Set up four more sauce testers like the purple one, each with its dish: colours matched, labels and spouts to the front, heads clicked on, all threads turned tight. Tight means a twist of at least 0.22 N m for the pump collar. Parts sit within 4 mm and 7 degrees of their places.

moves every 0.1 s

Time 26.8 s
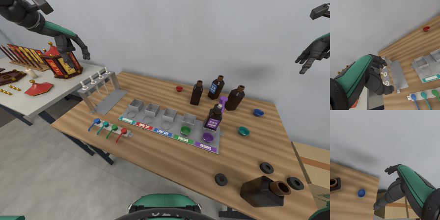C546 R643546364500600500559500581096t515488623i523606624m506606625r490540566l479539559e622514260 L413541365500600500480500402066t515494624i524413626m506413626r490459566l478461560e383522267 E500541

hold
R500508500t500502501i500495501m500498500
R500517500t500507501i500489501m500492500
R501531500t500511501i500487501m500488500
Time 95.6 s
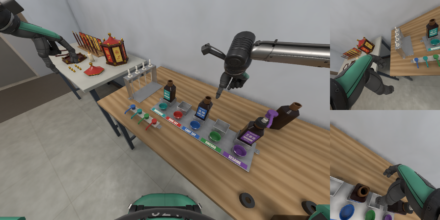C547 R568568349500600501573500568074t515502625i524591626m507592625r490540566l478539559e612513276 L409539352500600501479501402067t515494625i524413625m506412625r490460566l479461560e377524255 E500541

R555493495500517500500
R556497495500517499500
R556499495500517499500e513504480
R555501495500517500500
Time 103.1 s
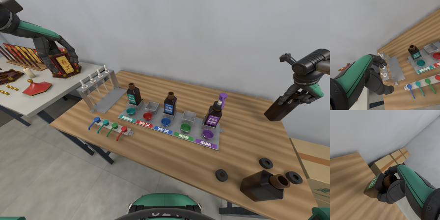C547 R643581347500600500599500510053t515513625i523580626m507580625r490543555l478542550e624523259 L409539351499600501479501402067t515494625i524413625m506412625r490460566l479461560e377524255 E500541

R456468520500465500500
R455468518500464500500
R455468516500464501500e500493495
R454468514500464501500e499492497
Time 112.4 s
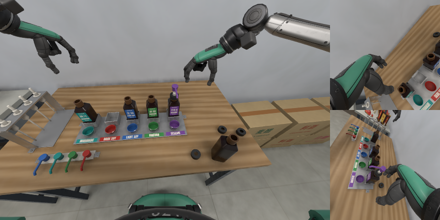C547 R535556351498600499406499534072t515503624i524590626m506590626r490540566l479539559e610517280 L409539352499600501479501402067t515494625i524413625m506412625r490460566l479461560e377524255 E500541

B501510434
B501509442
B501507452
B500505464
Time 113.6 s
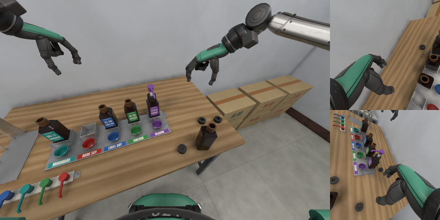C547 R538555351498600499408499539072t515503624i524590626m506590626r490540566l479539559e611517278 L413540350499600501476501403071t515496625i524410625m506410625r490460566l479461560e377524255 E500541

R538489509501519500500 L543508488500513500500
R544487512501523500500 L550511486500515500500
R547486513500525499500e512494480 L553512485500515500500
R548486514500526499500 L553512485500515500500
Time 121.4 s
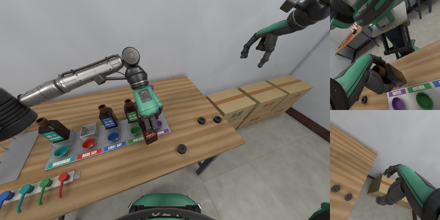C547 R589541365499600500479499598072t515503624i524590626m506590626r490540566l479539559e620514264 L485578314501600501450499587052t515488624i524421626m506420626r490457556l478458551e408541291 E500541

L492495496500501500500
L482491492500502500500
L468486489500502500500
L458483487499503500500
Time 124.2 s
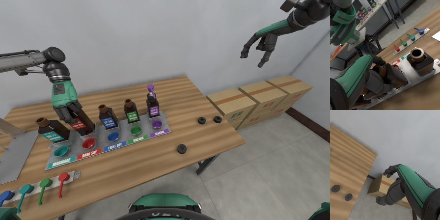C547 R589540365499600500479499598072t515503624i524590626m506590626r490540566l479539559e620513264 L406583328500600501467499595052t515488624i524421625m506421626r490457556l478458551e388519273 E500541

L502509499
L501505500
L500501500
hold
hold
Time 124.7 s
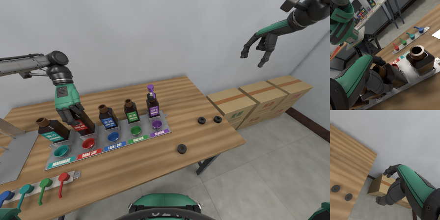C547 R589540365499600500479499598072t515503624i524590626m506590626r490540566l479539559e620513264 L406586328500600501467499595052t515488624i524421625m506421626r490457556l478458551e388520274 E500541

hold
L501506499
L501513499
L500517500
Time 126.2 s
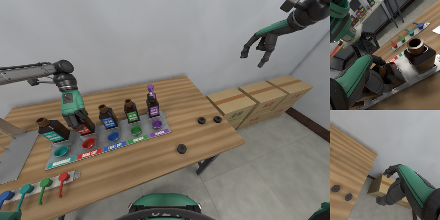C547 R589540365499600500479499598072t515503624i524590626m506590626r490540566l479539559e620514264 L406593328500600501467499595056t515490625i524419626m506419626r490457556l478458551e388523275 E500541

Li500499500m500499500
Lt499501500i500498500m500498500
Lt500502500i500498500m500498500
Lt500505500i500494500m500494500r500501501l500501501
L500500499t500507500i500492500m500491500r500503503
Lt500505500r500502506l501502505
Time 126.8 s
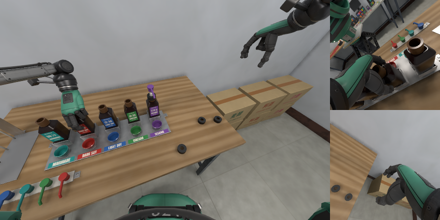C547 R589540365499600500479499598072t515503624i524590626m506590626r490540566l479539559e620514264 L406593328500600501467499595064t515494625i524415626m507415626r490458557l478459551e388523275 E500541

Ll500501503
L500498500r500500503l501501505
L500492500r500500502l500501504e501493501
L500484500m500501500r500500502l501501504e500492500
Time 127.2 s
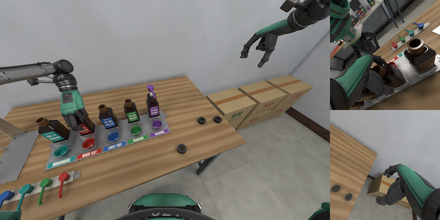C547 R589540365499600500479499598072t515503624i524590626m506590626r490540566l479539559e620513264 L406592328500600501467499595072t515497625i524410626m507409626r490460562l479461557e388522275 E500541

L500473500t500499500r500500502l500500502e498491496
L500464500r500500502e498489496
L500459500r500500502
L500460500
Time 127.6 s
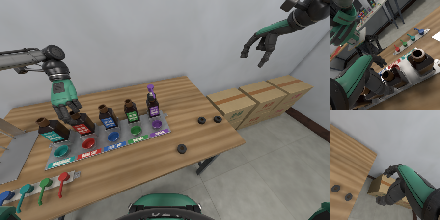C547 R589540365499600500479499598072t515503624i524590626m506590626r490540566l479539559e620513264 L406579328500600501467499595071t515497625i524410626m507410626r490460565l478461559e388517273 E500541

L500468500
L500477500
L500488500
L500496500
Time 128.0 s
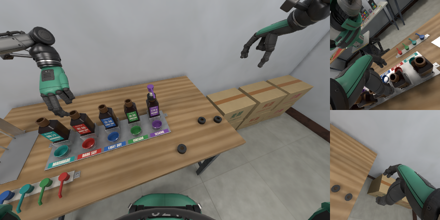C547 R589540365499600500479499598072t515503624i524590626m506590626r490540566l479539559e620514264 L406569328500600501468499595071t515497625i524410626m507410626r490460566l479461559e387515272 E500541

hold
hold
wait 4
L500500500 B498502504
B494509517
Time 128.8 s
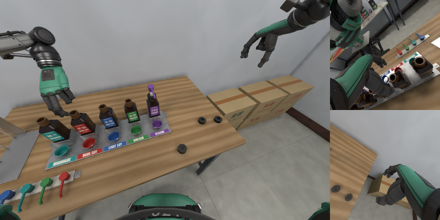C547 R589541365499600500479500598072t515503624i524590626m506590626r490540566l479539559e620513263 L406569328500600501468499595071t515497625i524410626m507410626r490460566l479461559e388515273 E500541

B487519535
B481528552
B476534563
L495501497 B474537568
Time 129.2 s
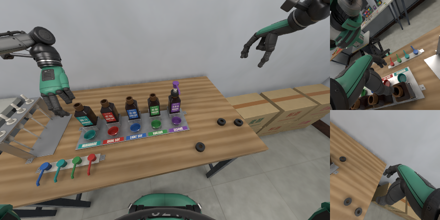C547 R589540365499600500479500598072t515503624i524590626m506590626r490540566l479539559e624513262 L406569328500600501467499595071t515497625i524410626m507410626r490460566l479461559e391515276 E500541

B474536567
B477531560
B483524547
B489515530
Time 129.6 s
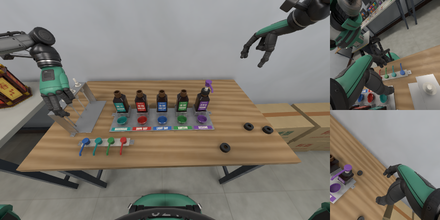C546 R589540366500600501479499598072t515503624i524590626m506590626r490540566l479539559e622514264 L406569328501600501467499595071t515497625i524410626m507410626r490460566l479461559e390515275 E500541

hold
hold
hold
hold
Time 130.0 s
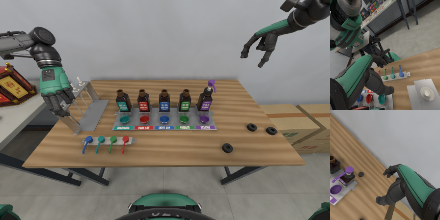C547 R589541365499600500479500598072t515503624i524590626m506590626r490540566l479539559e619513263 L406569328500600501468499595071t515497625i524410626m507410626r490460566l479461559e387515272 E500541

hold
hold
hold
hold
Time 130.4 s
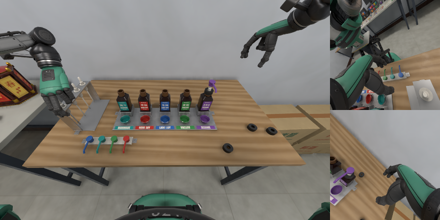C547 R589540365499600500479499598072t515503624i524590626m506590626r490540566l479539559e620513264 L406569328500600501467499595071t515497625i524410626m507410626r490460566l479461559e388515273 E500541

hold
hold
L496499502500493500500
L491498504500485500500
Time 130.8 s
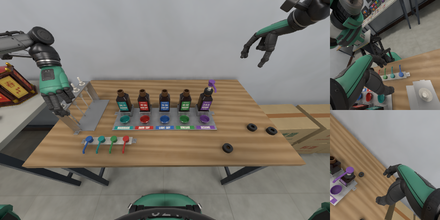C547 R589540365499600500479499598072t515503624i524590626m506590626r490540566l479539559e620513264 L405569329500600501462499592071t515497625i524410626m507410626r490460566l479461559e388515273 E500541

L486497508500475500500
L483496510500469500500
L481496511500465500500
L481496511500464500500e494501493
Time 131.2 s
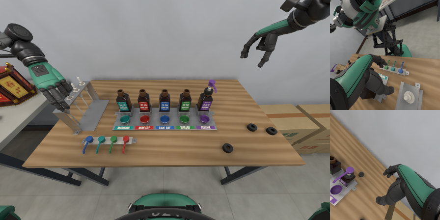C547 R589540365499600500479499598072t515503624i524590626m506590626r490540566l479539559e620514264 L398568333500600500426500567071t515497625i524410626m507410626r490460566l479461559e386517271 E500541

L481496511500464500500e493500491
L481495512501464500500e493501489
L481497511501464500500e493504487
L482497512501465500500e492503485
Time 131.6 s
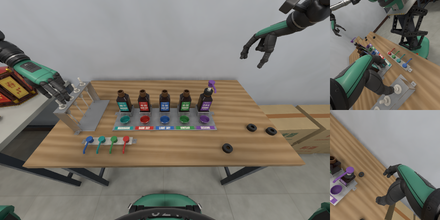C547 R589541366499600500479499598072t515503624i524590626m506590626r490540566l479539559e620514264 L391566338501600500402501522071t515497625i524410626m507410626r490460566l479461559e384518267 E500541

L482499511500465500500e491502484
L482500510500466500500
L486503508501473500500
L490506506501481500500
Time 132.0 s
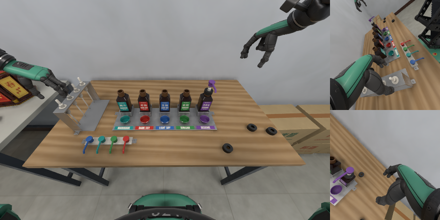C547 R589541366499600500479499598072t515503624i524590626m506590626r490540566l479539559e620514264 L384567342501600501402501479071t515497625i524410626m507410626r490460566l479461559e380519261 E500541

L495505503500490500500
L498502502500496501500
hold
hold
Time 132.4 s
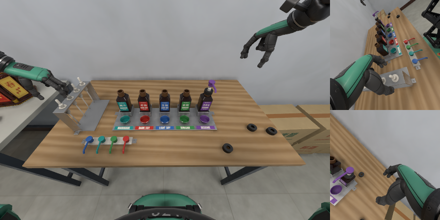C547 R589541365499600500479499598072t515503624i524590626m506590626r490540566l479539559e620514264 L383568342500600501404501473071t515497625i524410626m507410626r490460566l479461559e379520259 E500541

hold
L500500499
L500501499t500498500i499502500m500503500
L500506498501499500500t500493500i499507500m500508500
L499512498t500489500i500511500m500512500
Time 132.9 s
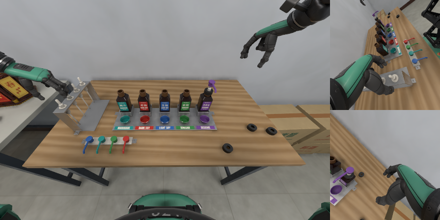C547 R589541365499600500479499598072t515503624i524590626m506590626r490540566l479539559e620514264 L383569342500600501404501473066t515494625i523413626m507413626r490460566l479461559e379520259 E500541

L499520497t500489500i500511500m500512500
L500524498t500490500i500511500m500513500
L500523499t500491500i500512500m500506500
L500517500t500490500i500506500m500506500
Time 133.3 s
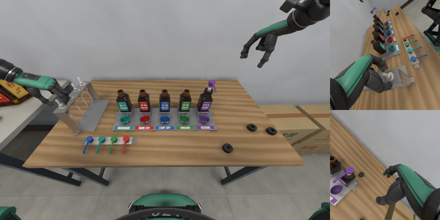C547 R589541365499600500479499598072t515503624i524590626m506590626r490540566l479539559e620514264 L383578341500600501404501472038t515481625i524428626m507428626r490460566l479461559e378523258 E500541

L500509500t500501499m500502499
L500503500501500500500t500495499i500504499m500507498r500500499
Lt500498500i500502500m500502500r500500501
L500500499t500496500i500503500m500502500r499500500
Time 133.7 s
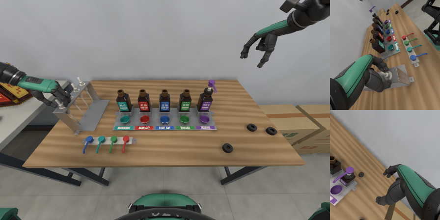C547 R589541365499600500479499598072t515503624i524590626m506590626r490540566l479539559e620514264 L383580341500600502404501472027t515476624i524433625m507434625r490460566l479461559e378523258 E500541

Lt501488497i499506498m500505498r500500498l500500498
Lt500498500i500501500m500501500r500499500l501500500
Li500502501m500501501r500500501
Lt499501501i501502501m500502501l500500501
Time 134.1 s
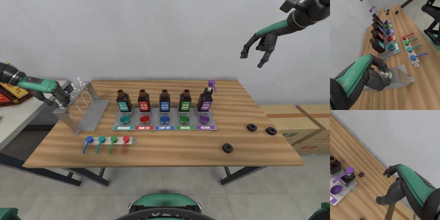C547 R589541365499600500479499598072t515503624i524590626m506590626r490540566l479539559e620514264 L383580341500600502404501472021t515471624i523435625m507435625r490460566l479461559e378523258 E500541

Lt500498501i500505500m500504500
Lt500496501i500506500m500505500
Lt500496500i500506500m500505500
Lt500494500i500506500m500505500
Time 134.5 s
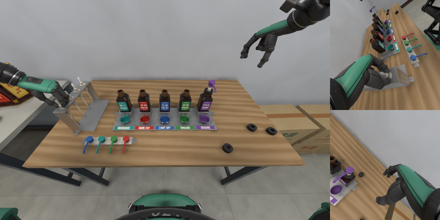C547 R589541365499600500479499598072t515503624i524590626m506590626r490540566l479539559e620514264 L383580341500600502404501472012t515468625i524442626m507441625r490460566l478461559e378523258 E500541

Lt500496500i500506500m500503500
Lt500497499i500502499m500501499
Lt500493497i499503498m499503498r500500498l501500499
Lt501491497i499503498m499504498r500500497l501500497
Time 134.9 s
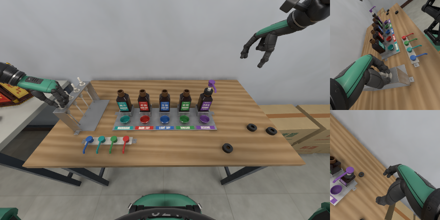C547 R589541365499600500479499598072t515503624i524590626m506590626r490540566l479539559e620514264 L383580341500600502404501472009t515467625i524444626m506442625r490460566l479461559e378523258 E500541

Lt501494498i499502499m500503499r500500497
Lr500500497l500500497
L500498500t500495499r500500497
L500492500r500499498l500499498
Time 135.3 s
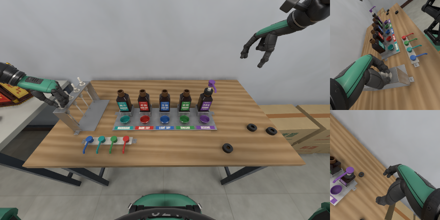C547 R589541365499600500479499598072t515503624i524590626m506590626r490540566l479539559e620514264 L383580341500600502404501472009t515467624i524444625m506442625r490460562l479461556e378523258 E500541

L500483500
Re500500499 L500470500e501490500
L500459500e502487500
L500449500e502486502
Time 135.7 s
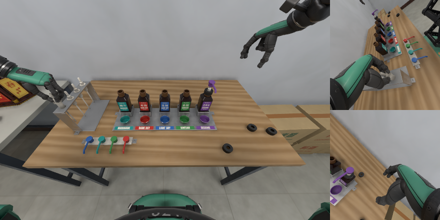C547 R589541366499600501479499598072t515503624i524590626m506590626r490540566l479539559e620514264 L383569341501600502404501472009t515467624i524444625m507442625r490459561l479460554e378520257 E500541

L500445500r500499499e504485504
L501441501i499503499
L502442501t501494498r500499499l500500499
L512447504m500504498r500499499
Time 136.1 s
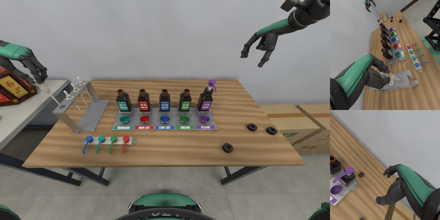C547 R589540365499600500479499598072t515503624i524590626m506590626r490540566l479539559e620514264 L383546341501600503404501472009t515467624i524444625m507442625r490458560l479460554e380513259 E500541

L525454506t501493498i499504499r500499498l500499499
L540467510l500499499e508485509
L550478512t500493498e507488507
L555488514e508489508
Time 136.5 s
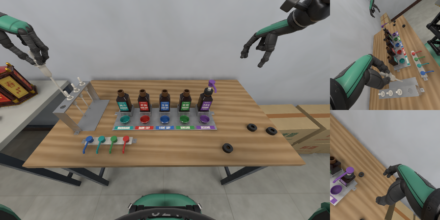C547 R589540365499600500479499598072t515503624i524590626m506590626r490540566l479539559e620514264 L397531345500600502404501472008t515467624i523444626m507442625r490458558l478459553e384508263 E500541

L556494514e508493509
L556498514e509494512
L556499514e511492513
L556502514e513493515
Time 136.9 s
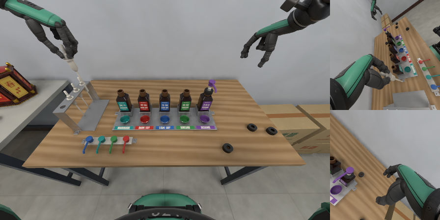C547 R589540365499600500479499598072t515503624i524590626m506590626r490540566l479539559e620514264 L420530351500600502404501472008t515467624i523444626m507442625r490458558l478459553e388504268 E500541

L556503514e515493517
L556504514e517493518
L556503514e520492519
L556504513e522493520
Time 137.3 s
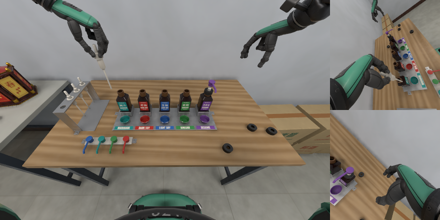C547 R589540365499600500479499598072t515503624i524590626m506590626r490540566l479539559e620514264 L443531357500600502404501472008t515467624i523444626m507442625r490458558l478459553e395501276 E500541

L555505513e524495521
L554506513e526494520
L550508512
L537508509
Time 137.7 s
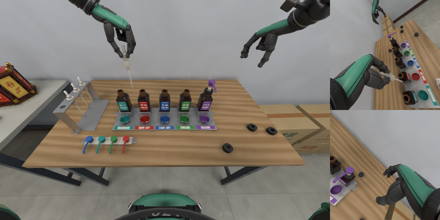C547 R589540365499600500479499598072t515503624i524590626m506590626r490540566l479539559e620514264 L466533362501600501404501472008t515467624i523444626m507442625r490458558l478459553e406499284 E500541

L523508506
L511505503
L504502501
hold
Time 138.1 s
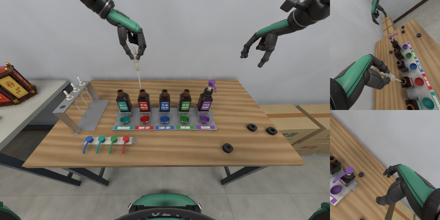C547 R589540365499600500479499598072t515503624i524590626m506590626r490540566l479539559e620514264 L472536364501600502404501472008t515467624i523444626m507442625r490458558l478459553e410499287 E500541

L500500499
hold
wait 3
L499499500
hold
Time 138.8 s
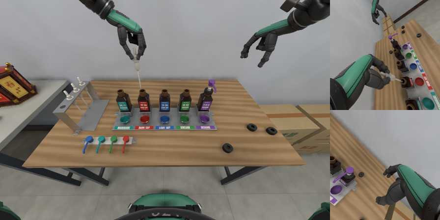C547 R589540365499600500479499598072t515503624i524590626m506590626r490540566l479539559e620514264 L472536364501600502404501472008t515467624i523444626m507442625r490458558l478459553e409499287 E500541

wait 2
L500500501500500499500
L500503502500500498500
L500511502
L500520500
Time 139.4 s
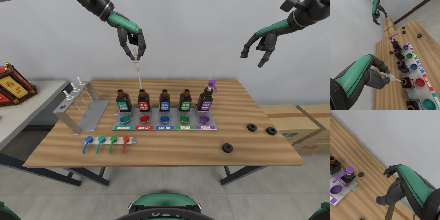C547 R589540365499600500479499598072t515503624i524590626m506590626r490540566l479539559e620514264 L472538365503600502404503472008t515467624i523444626m507442625r490458558l478459553e409501287 E500541

L500532499e494509500
L500542499e494511501
L500546500e494514501
L500544500e495516503
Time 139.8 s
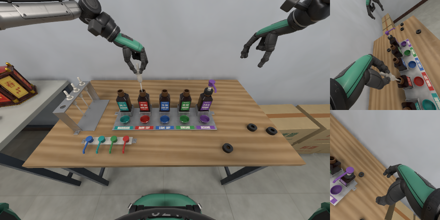C547 R589540365499600500479499598072t515503624i524590626m506590626r490540566l479539559e620514264 L472553365503600502404503472008t515467624i523444626m507442625r490458558l478459553e407505288 E500541

L500538499e497515504
L500530499e497512502
L500526499e498510501
L500522500
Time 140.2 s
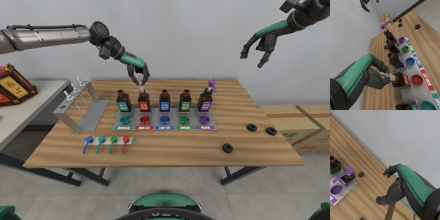C547 R589541366499600500479499598072t515503624i524590626m506590626r490540566l479539559e620514264 L472567365503600502404503472008t515467624i523444626m507442625r490458558l478459553e405511289 E500541

L500522499
L500517499
L500511499
hold
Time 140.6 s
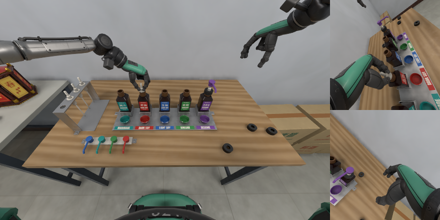C547 R589541365499600500479499598072t515503624i524590626m506590626r490540566l479539559e620514264 L472575365502600502404503472008t515467624i523444626m507442625r490458558l478459553e405514289 E500541

L500501500
hold
hold
hold
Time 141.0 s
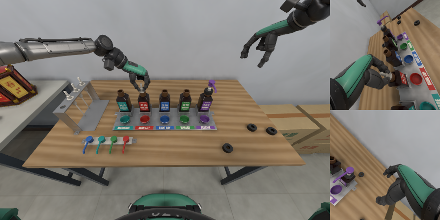C547 R589541365499600500479499598072t515503624i524590626m506590626r490540566l479539559e620514264 L472575365502600502404503472008t515467624i523444626m507442625r490458558l478459553e405514290 E500541

Lt500497499i500502499m500502499
Lt499500500i500501500m500501500
Lt500501500i500499500m500499500
Lt500501500i500498500m500498500
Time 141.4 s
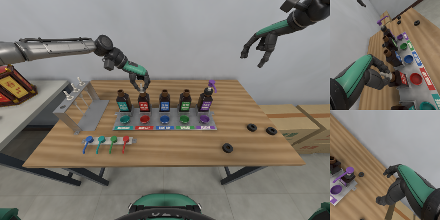C547 R589541365499600500479499598072t515503624i524590626m506590626r490540566l479539559e620514264 L472575365502600502404503472010t515468624i524444626m507441625r490458558l478459553e405514290 E500541

Lt500502500i500497500m500497500
Lt500503500i500497500m500497500
Lt500507500i500489500m500492500r500501502l500501502
Lt501505500r500502504l501502503
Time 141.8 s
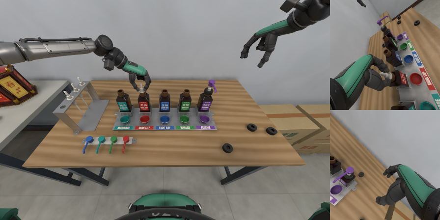C547 R589541365499600500479499598072t515503624i524590626m506590626r490540566l479539559e620514264 L472575365502600502404503472023t514474624i524436626m507435625r490458559l478460554e405514290 E500541

Lr500500504l500501502
Lr500500504l500500502
Ll500500502
hold
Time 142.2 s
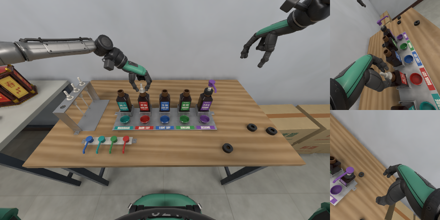C547 R589541365499600500479499598072t515503624i524590626m506590626r490540566l479539559e620514264 L472575365502600502404503472028t515475624i524432626m507432625r490459564l478460557e405514290 E500541

L500494500r500500502l500500502
L500486500
Re500501500 L499473500r500501501l500500502e500487497
L496460500500498500500r500501501l501500501e499482494
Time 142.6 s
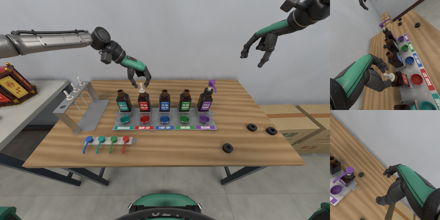C547 R589540365499600500479499598072t515503624i524590626m506590626r490540566l479539559e620514264 L472567365503600502404503472028t515475624i524431626m507432625r490459565l478460559e405512289 E500541

L485456499500490500500e491479487
L468464497500479500500e478478474
L454477495500470500500
L448487495499466500500
